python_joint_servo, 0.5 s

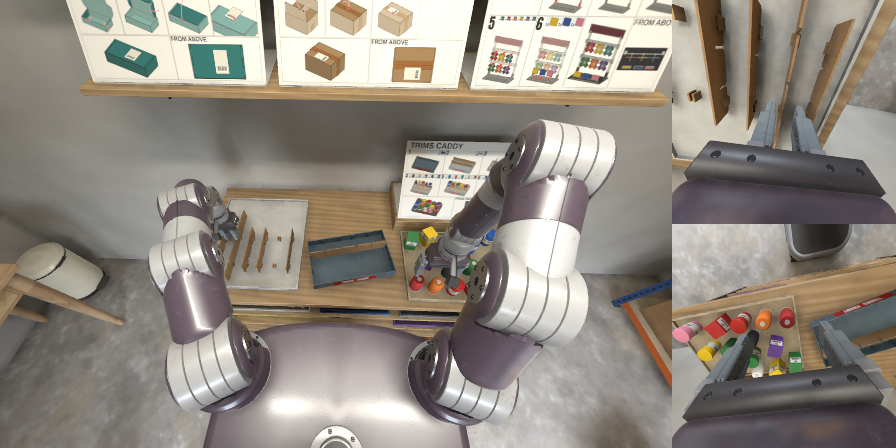R joints 16 26 23 121 0 10 -16, 345 -272 1048, 0 0 -100, 0 100 0, 94. L joints 27 75 15 50 1 39 -27, 526 419 910, 2 0 -100, -1 100 0, 26. Torso joints 889. Base. Camera 15 3 1753, 57 2 -82, 4 -100 0
right.servo_j([0.288, 0.456, 0.402, 2.106, -0.003, 0.177, -0.285])
right.gripper.move(0.094)
left.servo_j([0.466, 1.309, 0.259, 0.872, 0.023, 0.678, -0.470])
left.gripper.move(0.026)
torso.move(0.889)
base.move(0.000, 0.000, 0.000)

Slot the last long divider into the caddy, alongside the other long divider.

right.servo_j([0.288, 0.456, 0.402, 2.106, -0.003, 0.177, -0.284])
left.servo_j([0.464, 1.333, 0.257, 0.856, 0.021, 0.671, -0.468])
